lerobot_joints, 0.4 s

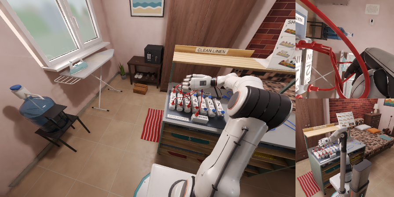R joints 19 33 82 37 104 149, 737 37 1064, 69 50 -52, -52 84 12, 47, tips 21 19 177, 21 113 178, 9 62 105, -14 57 94, -30 55 85. Torso joints 470. Base. Head 14 43. Camera 22 175 1541, 71 17 -69, 23 -97 0
{"j1.pos": 19.1, "j2.pos": 32.6, "j3.pos": 81.6, "j4.pos": 37.2, "j5.pos": 103.9, "j6.pos": 149.2, "grip.pos": 34, "thumb_x.pos": 21.1, "thumb_y.pos": 19.4, "thumb_z.pos": 176.7, "index_x.pos": 21.0, "index_y.pos": 112.8, "index_z.pos": 178.3, "middle_x.pos": 9.0, "middle_y.pos": 62.0, "middle_z.pos": 105.4, "ring_x.pos": -14.1, "ring_y.pos": 56.8, "ring_z.pos": 93.7, "little_x.pos": -30.1, "little_y.pos": 55.2, "little_z.pos": 84.7, "t1.pos": 469.7, "forward.pos": 0.0, "left.pos": 0.0, "turn_left.pos": 0.0, "pan.pos": 13.5, "tilt.pos": 43.4}

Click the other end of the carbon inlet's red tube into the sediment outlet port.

{"j1.pos": 19.6, "j2.pos": 31.4, "j3.pos": 82.2, "j4.pos": 36.6, "j5.pos": 104.8, "j6.pos": 149.3, "grip.pos": 34, "thumb_x.pos": 21.1, "thumb_y.pos": 19.4, "thumb_z.pos": 176.8, "index_x.pos": 21.0, "index_y.pos": 112.9, "index_z.pos": 178.3, "middle_x.pos": 9.0, "middle_y.pos": 61.6, "middle_z.pos": 105.5, "ring_x.pos": -14.2, "ring_y.pos": 56.9, "ring_z.pos": 93.6, "little_x.pos": -30.4, "little_y.pos": 55.0, "little_z.pos": 85.0, "t1.pos": 469.7, "forward.pos": 0.1, "left.pos": 0.0, "turn_left.pos": 0.0, "pan.pos": 13.5, "tilt.pos": 43.4}
